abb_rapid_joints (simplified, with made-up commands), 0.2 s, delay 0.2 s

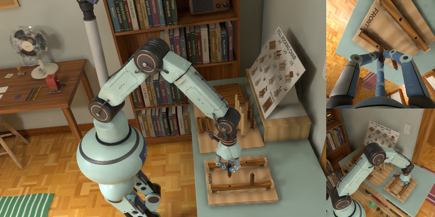R joints 24 36 98 3 43 -36, 477 -209 152, 0 1 -100, 98 18 0, 10, tips 0 -11 146, 13 8 146, -11 6 146. Torso joints 320. Base. Camera 379 -1042 1165, -11 77 -63, 99 2 -15
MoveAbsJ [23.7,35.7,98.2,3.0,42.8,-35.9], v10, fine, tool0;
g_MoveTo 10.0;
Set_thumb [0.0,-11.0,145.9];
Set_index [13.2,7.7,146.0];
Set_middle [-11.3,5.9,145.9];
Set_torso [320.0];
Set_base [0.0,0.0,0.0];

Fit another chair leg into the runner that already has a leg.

MoveAbsJ [25.4,38.3,97.3,2.7,41.0,-37.5], v60, fine, tool0;
g_MoveTo 0.0;
Set_thumb [0.0,-0.2,140.2];
Set_index [-2.6,-1.4,137.1];
Set_middle [4.7,-2.0,136.3];
